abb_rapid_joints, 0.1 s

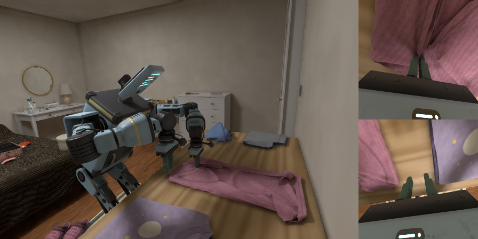R joints 128 45 -84 101 -84 99 -124, 525 -231 936, 1 0 -100, 0 -100 0, 30. L joints 124 22 -102 92 89 -82 70, 532 96 796, 1 7 -100, 0 -100 -7, 6. Torso joints 332. Base. Camera 915 -903 1333, -43 87 -24, 90 43 -4
T_ROB_R: MoveAbsJ [128.0,45.1,-84.4,100.7,-84.4,98.6,-123.8], vmax, fine, tool0;
T_ROB_R: g_MoveTo 29.8;
T_ROB_L: MoveAbsJ [123.6,22.3,-102.4,91.7,89.1,-82.0,69.8], vmax, fine, tool0;
T_ROB_L: g_MoveTo 5.7;
Set_torso [332.1];
Set_base [0.0,0.0,0.0];

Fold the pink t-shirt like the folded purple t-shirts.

T_ROB_R: MoveAbsJ [128.0,45.0,-84.4,100.5,-84.5,98.6,-123.9], vmax, fine, tool0;
T_ROB_L: MoveAbsJ [123.2,21.9,-102.5,91.5,88.9,-81.7,69.9], vmax, fine, tool0;
T_ROB_L: g_MoveTo 6.9;
